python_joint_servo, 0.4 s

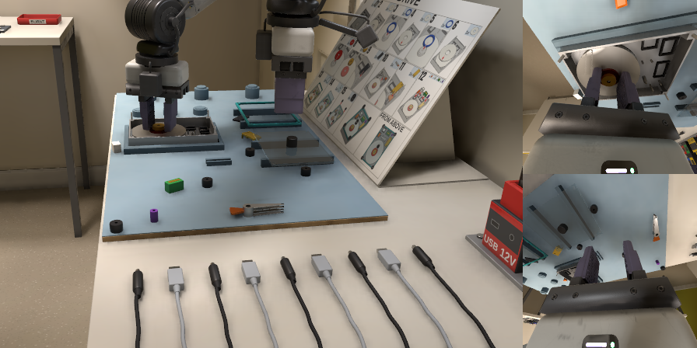R joints -10 25 -54 109 6 -82 57, 175 -108 136, 0 0 -100, 0 -100 0, 41. L joints 18 10 -132 87 8 -68 -148, -40 47 45, 0 0 -100, 99 -12 0, 27. Torso joints 672. Base. Camera 144 -859 347, 0 92 -40, 100 2 3
right.servo_j([-0.177, 0.442, -0.936, 1.900, 0.109, -1.438, 0.989])
right.gripper.move(0.041)
left.servo_j([0.318, 0.176, -2.298, 1.522, 0.135, -1.182, -2.588])
left.gripper.move(0.027)
torso.move(0.672)
base.move(0.000, 0.000, 0.000)

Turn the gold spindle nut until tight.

left.servo_j([0.140, 0.286, -2.013, 1.519, 0.008, -1.202, -2.036])
